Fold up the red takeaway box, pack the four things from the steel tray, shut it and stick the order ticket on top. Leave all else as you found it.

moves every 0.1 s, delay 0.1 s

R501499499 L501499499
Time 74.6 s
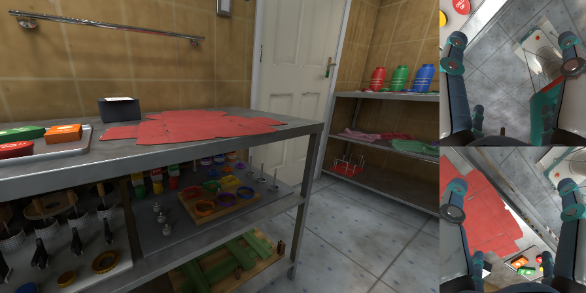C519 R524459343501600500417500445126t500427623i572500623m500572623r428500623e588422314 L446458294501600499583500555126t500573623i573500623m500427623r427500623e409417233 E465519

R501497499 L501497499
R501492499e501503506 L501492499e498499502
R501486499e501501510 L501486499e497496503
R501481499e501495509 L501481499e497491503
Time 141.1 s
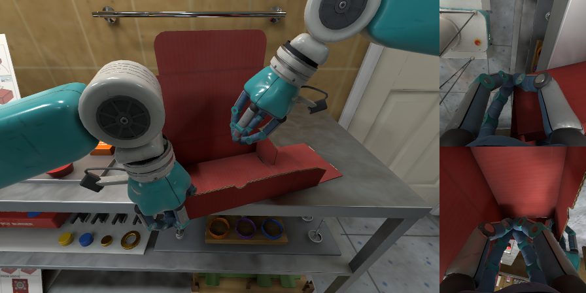C534 R504544322448584514443478421001t500493625i507500625m500508624r492500625e596505281 L479570296505600505428500569000t500507621i504500620m500494621r482500619e409528269 E500534

R454499497500497523500t500507497i490500495m500492496r508500496 Lt500488493r504506498
R455499497500497522500m500492496 Li483500490m500517489r505506498
R458498497500497521500 Lt500486492i482500489m500519488r507506497
R467503498500497517500 Lt500487492i483500489r506506498
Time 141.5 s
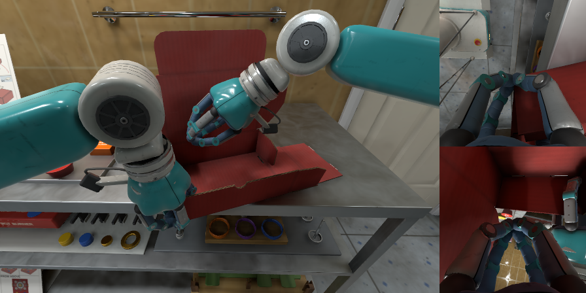C534 R484544321423563511457461419000t500494625i507500625m500507624r492500624e586516278 L479570296505600505428500569000t500507622i504500621m500494621r482500619e409528269 E500534

R481512498500498510500t500506496 Lt500488493i484500490m500517490r505506499
R493514499500500504500i491500495 Lt500489494i486500491m500515491r503505499
R498508499 Lt500490495i487500493m500513493r501504500
Rm500493496 Lt500491495i489500494m500512493r499504500
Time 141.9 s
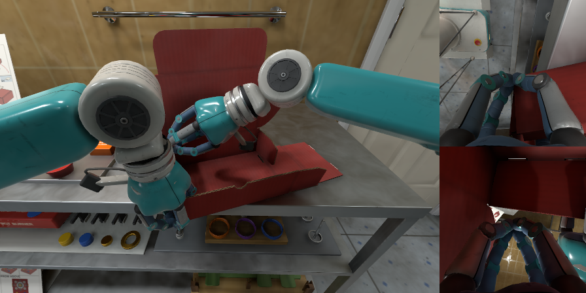C534 R478548321417555510462457418000t500494624i507500625m500507624r492500624e582520276 L479570296505600505428500569000t500507623i504500621m500493622r481500620e409528269 E500534

Rt500505497 Lt500492496i491500496m500510495r498503501
Ri492500496r507500496 Lt500493497i493500496m500508496r496502501
Lt500495498i495500498m500506498r495502502
Lt500496498i496500499m500505498r495501502
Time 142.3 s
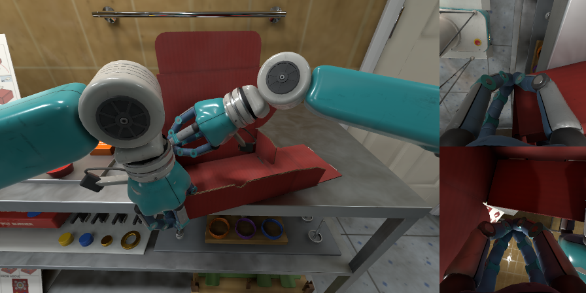C534 R478548321417555510462457418000t500493624i507500625m500507624r493500624e582520276 L479570296505600505428500569002t500508624i505500622m500493623r477500621e409529269 E500534

R501498498 Lr496501501
Lt500496498i497500499m500504498r497501501
Rt500505497
Ri493500496m500494496r506500497 Lt500497499i498500499m500503499
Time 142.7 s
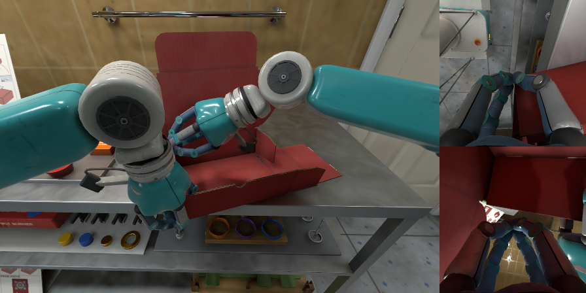C534 R478548321417555510462457418000t500493624i507500625m500507624r492500624e583520275 L479570296505600505428500569003t500508624i506500623m500492623r472500623e409529269 E500534

Lr499501500
R500499500500499500500 Lt500497499i499500499m500502499
R497499501500495500500t500504497 L501499500499497500500t500499499i499500500m500501499
R493498502500490500500 L502499500499493501500t500500499i501500500m500500499
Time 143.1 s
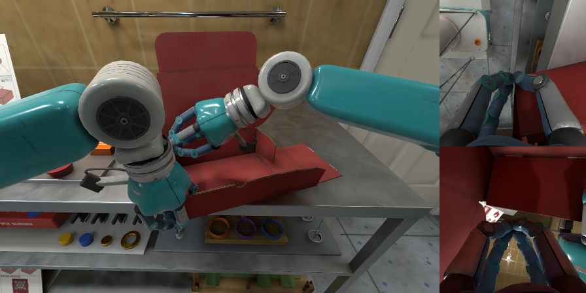C534 R478548321417555507464457417001t500493624i507500624m500507623r493500624e582520276 L479570296505600505426500568004t500509624i506500623m500491624r470500623e409529269 E500534

R491498503501488501500 L502499501499492502500t500502500i502500500m500498500r499500500
R491498503501488501500 L502499501499492501500t500503500i503500500m500497500r497500500
R492499502500489500500 L502498501498491501500t500504500i504500500m500496500r496500500
R492500502500490500500 L502498501498491502500t500514499i515500500m500487500r489500500e506498504
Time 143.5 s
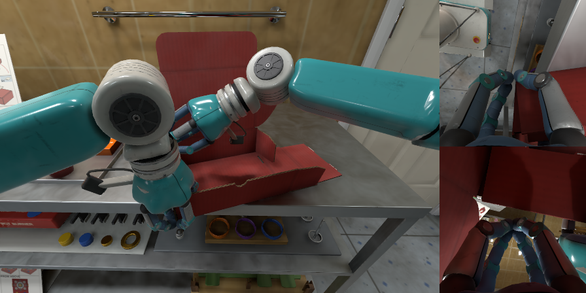C534 R474548322417555492480457412001t500493623i507500624m500507623r493500624e574517280 L480570296502600503418500558010t500512624i509500623m500489624r468500623e412529269 E500534

R495503501500494500500m500494497 L503499501499491502500t500514498r488500500e504496507
R499506500i494500497 L503499501499492501500t500506498i505500500m500497500r495500500
R501506499 L501498502499495500500t500492498i491500498m500510497r507500499
R501504499 L499499504499498500500t500480494i477500490m500524490r524500495
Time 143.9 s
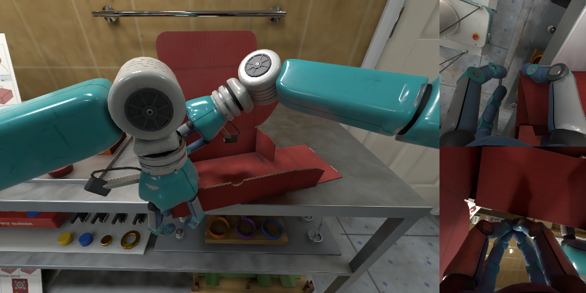C534 R473550322417554488485457411001t500493623i507500624m500507623r493500624e571517280 L481570297500600501412499548026t500522623i517500623m500483623r460500623e414528271 E500534

R500503499 L499499505499500500500t500478492i474500486m500526486r529500492
R500503499 L500499505499500500500m500518488
R500503499i495500497 L499498503t500486493i483500489m500517488r523500491
Rt500504497 Lt500486491i482500487m500519486r522500490
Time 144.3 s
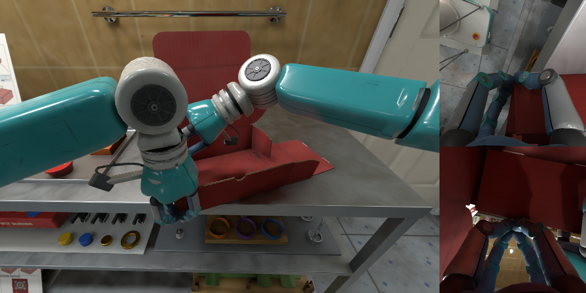C534 R473551323417554488485457411001t500493623i506500624m500507623r493500624e570517280 L480570299500600500412500548004t500511621i505500619m500493619r472500622e414528272 E500534

Rm500495497 L498497500500500499500t500483489i479500484m500522483r525500488
L499497500501500498500t500481486i477500480m500525479r528500485
Rt500503498 L499497500503500497500t500479485i474500477m500527476r530500483
Ri497500498 L499497499505500497500
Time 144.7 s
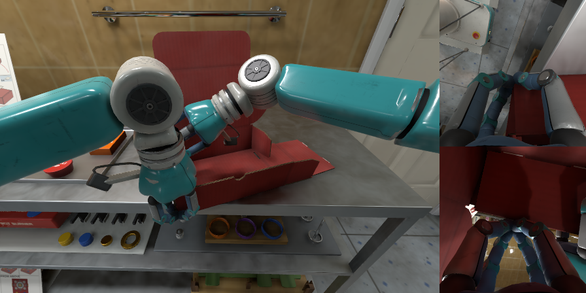C534 R473551323417554488485457411002t500492623i505500623m500508623r493500624e570517280 L480570299502600501412501548003t500510620i504500618m500494619r475500621e413528271 E500534

L499496499504500498500t500480485i475500477
Rm500495497
hold
hold
R500496499500499500500t500503498i498500499 L500498500
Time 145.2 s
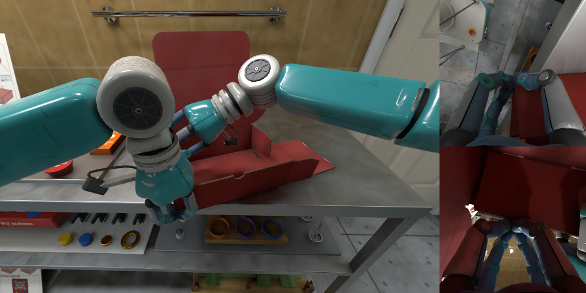C534 R473551323417554488485457411003t500492623i505500623m500508623r493500624e570517280 L480570299504600504412501548002t500509620i504500618m500494619r476500621e411528270 E500534

R499491502m500495497
R498492507500498500500i497500498
R497496510 Lt500486491i481500485m500521484r520501490
R497501507500498500500t500498500i502500501m500499500r503500500 Lt500488493i483500488m500518487r517501492
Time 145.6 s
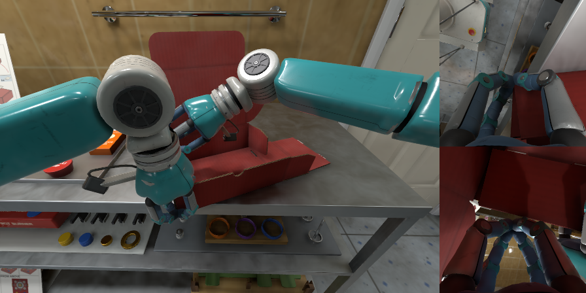C534 R473549325417554486487457411003t500492622i507500623m500508623r493500624e567515282 L480570299504600504412501548002t500509620i504500618m500494619r476500621e411528271 E500534

R499505503 Lr517501492
R500506500 Lt500487492r517501492
R501506500t500499500 Li483500487r518501491
R501507500 Lr518502491
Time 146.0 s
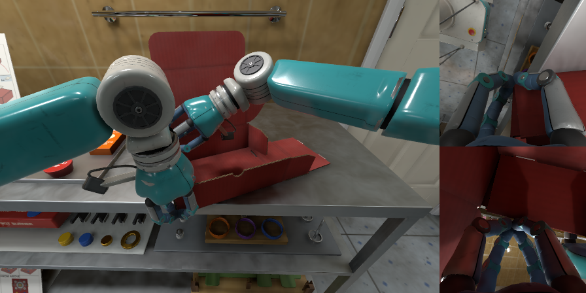C534 R472551326417554485488457410006t500490623i506500623m500509624r493500625e565515282 L480570299504600505412501548003t500510621i504500619m500494619r475500621e411528271 E500534

R500507500t500495500 Lt500490494i487500491m500514490r514501494
R500507499t500505495i490500492m500486490r517500489 Lt500496498i495500497m500505497r505500498
Rt500515489i477500480m500472478r531500475 L500498499t500501500i501500500m500499500r499500500
Rt500524482i470500469m500465466r538500462 Lt500502500i502500500m500498500r498500500
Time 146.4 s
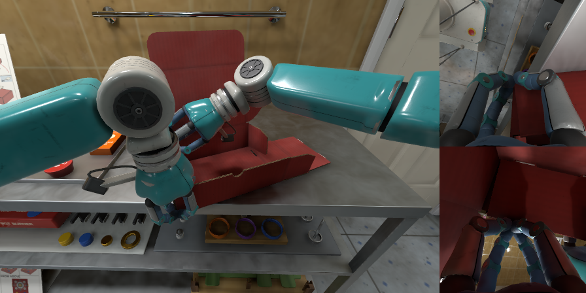C534 R472553327417554485488457410004t500490620i503500620m500508623r495500624e565516281 L480570299504600504412501548005t500511621i505500619m500493620r474500621e411528271 E500534

Rt500521484i470500471 Lt500503500i503500500m500497500r498500500
Rt500520485m500466468r536500464 Lt500503500i503500500m500497500r498500500
Rt500520485 L499499500t500514501i517500503m500485502r490500501
Ri470500472m500466469 Lt500517501i518500504m500484503r488500501
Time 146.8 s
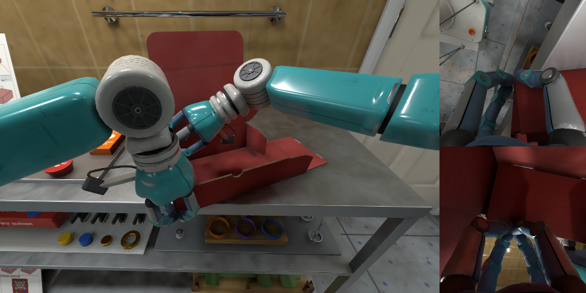C534 R472554327417554485488457410000t500493619i503500620m500507621r496500623e564516281 L480570299504600505412501548013t500515622i509500619m500489620r469500622e411528270 E500534

Lt500513501i516500503m500486503r487500501
Rt500515490i475500480m500472477r530500473 Lt500505500i510500501m500491501r490500500
Rt500509494i483500488m500480485r523500482 Lt500500501
Rt500503499i491500496m500489493r513500491 Lt500499500m500497500
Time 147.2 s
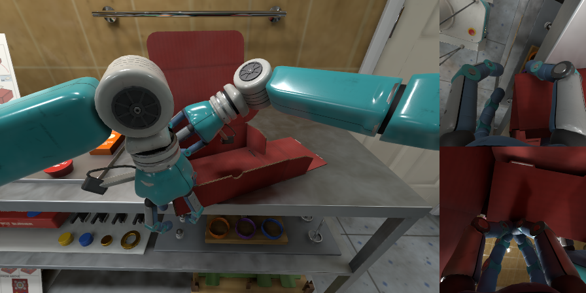C534 R472554327417554485488457410000t500493619i503500620m500507622r496500623e564516281 L480570299504600505412501548043t500530623i526500623m500473623r455500623e411528270 E500534

Rt500497501i501500501m500498499r504500497 L499499499r499500500
Rt500497501r504500497 L499499498r501500500
Lr503500500
Rm500496498 Lr504500500
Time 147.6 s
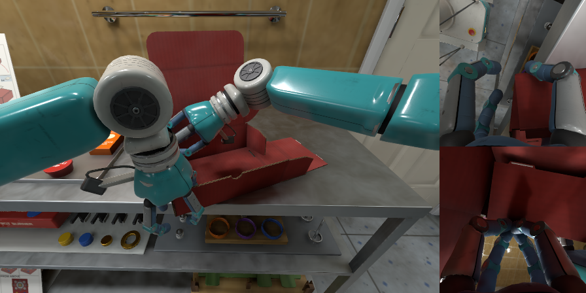C534 R472554327417554485488457410007t500489621i504500620m500509623r494500624e564516281 L480570299504600505412501548044t500529623i528500623m500472623r453500623e411528270 E500534

Rt500505498i494500497m500490494r512500493 L499499499r500500501
Rt500515491i481500485m500476482r525500480 L500499504499499501500t500493498i490500497m500510497r512500499
Rt500523483i471500472m500466468r535500465 L501499510498498502500t500483493i476500489m500524489r527500494
Rt500516488i476500480m500472477r529500474 L502499513498498503500t500475487i466500479m500535479r540500485
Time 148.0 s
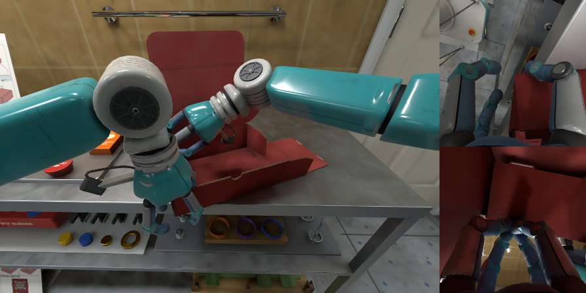C534 R472554326417554485488457410002t500492620i503500620m500508622r495500622e564516281 L480570300503600504412501547036t500525622i524500621m500476622r459500623e412528272 E500534

Rt500509494i485500489m500481486r520500484 L501500512498498503500t500482491i475500485m500525485r531500488
Rt500516488i475500478m500472476r530500472 L501498508t500513506i520500509m500482508r500500504
Rt500520484i471500472m500467469r534500465 Lt500520508i528500512m500474511r496500506
Rm500467470r535500466 Lt500521507i531500511m500470510r496500505
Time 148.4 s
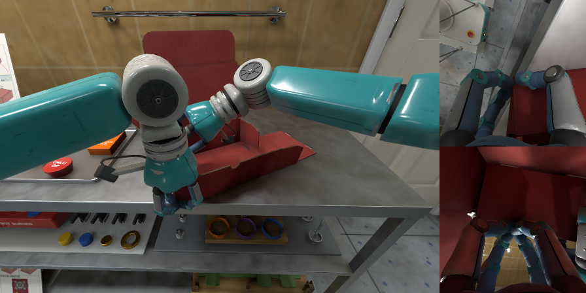C534 R472554327417554485488457410001t500493619i503500619m500507621r495500622e564516281 L480570304500600502411499545020t500519621i513500618m500486619r474500621e415526274 E500534

Rt500520485 Lt500508502i511500503m500489503r498500503
Rt500520485i470500473m500467470 Lt500498499i499500499m500501499r499500501
Rr535500466 Li494500498m500506498
Rt500518487i473500476m500469473r533500469 L498500498t500496499r501500500
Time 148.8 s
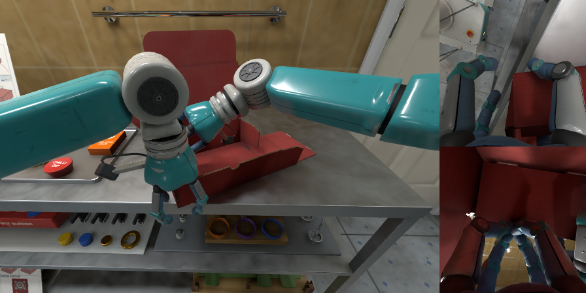C534 R472554327417554485488457410000t500493619i503500619m500507621r496500622e564516281 L480570304500600502411499545048t500531624i531500624m500469624r470500625e415526274 E500534

Rt500512492i480500485m500476482r526500479 Lr502500499
Rt500506496i488500492m500485490r517500488
Rt500499500i497500499m500494497r507500495 Lr503500498
Rt500497501i501500501m500499499r503500498
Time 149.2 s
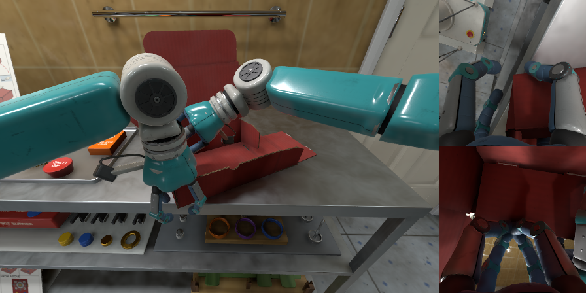C534 R472554327417554485488457410002t500492620i503500620m500508622r495500623e564516281 L480570304500600502411499545043t500528623i528500623m500472623r471500625e414526274 E500534

Ri501500501m500498499r503500498 Lr502500498
hold
hold
Rt500510495i487500492m500483489r518500488
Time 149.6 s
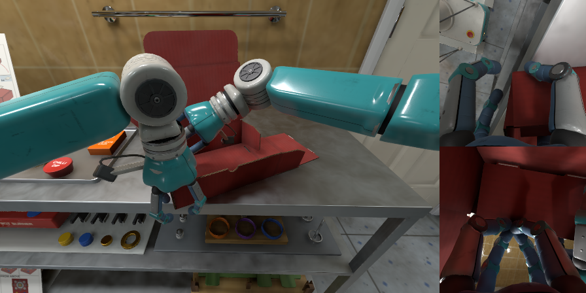C534 R472554327417554485488457410008t500489621i504500620m500510623r494500623e564516281 L480570304500600502411499545043t500528623i528500623m500472623r472500623e414526273 E500534

Rt500519487i475500479m500471476r530500474
Rt500520485i473500475m500468472r532500469 Lr502500500
Rt500512491i481500484m500477482r524500479
Rt500505497i489500493m500486491r515500489
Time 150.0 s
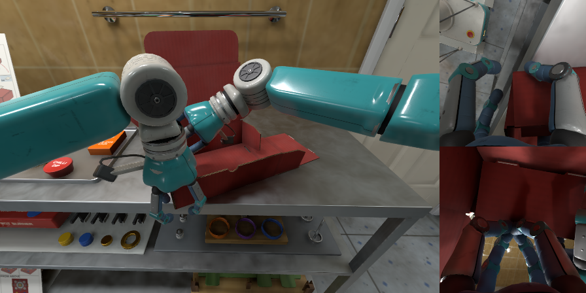C534 R472554326417554485488457410002t500492619i503500619m500508621r495500622e564516281 L480570304500600502411499545043t500528623i528500623m500472623r472500623e414526274 E500534

Rt500499500i499500499m500495497r505500496
Rt500496502i503500502m500499500r501500499
Rt500497501m500499500r501500499
hold
Rt500504498i495500497m500491495r509500495
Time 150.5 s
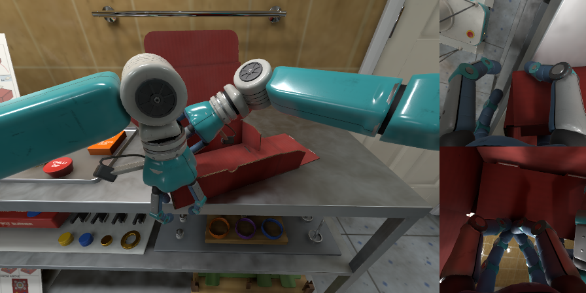C534 R472554327417554485488457410008t500488621i505500620m500510623r493500622e564516281 L480570304500600502411499545043t500528623i528500623m500472623r472500623e414526273 E500534

Rt500515491i482500485m500477483r522500482
Rt500523483i472500472m500467469r532500468
Rt500518486i475500476m500470473r528500472
Rt500511492i483500486m500479483r521500483 Lr502500499
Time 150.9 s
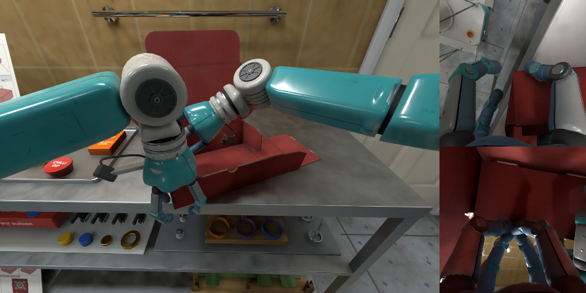C534 R472554326417554485488457410001t500493619i503500618m500507620r496500620e564516281 L480570304500600502411499545043t500528623i528500623m500472623r472500623e415526274 E500534

Rt500504497i491500494m500488492r512500491
R501499500t500498501i501500500m500497498r503500498
Rt500495502i505500503m500501501r498500501
Ri504500502
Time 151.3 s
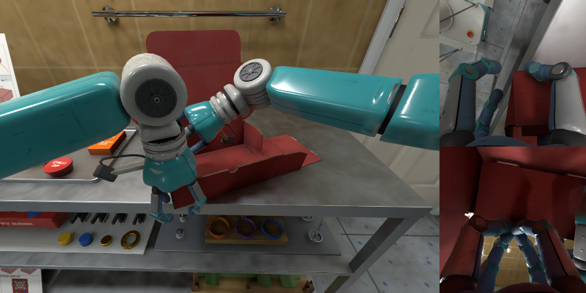C534 R472554327417554485488457410007t500489620i506500619m500509621r494500621e564516281 L480570304500600502411499545043t500528623i528500623m500472623r472500623e414526273 E500534

Rt500498501m500499500 Lr502500500
Rt500510495i489500492m500485490r514500490
Rt500520487i475500479m500473476r525500476
Rt500523483i471500472m500468468r529500469
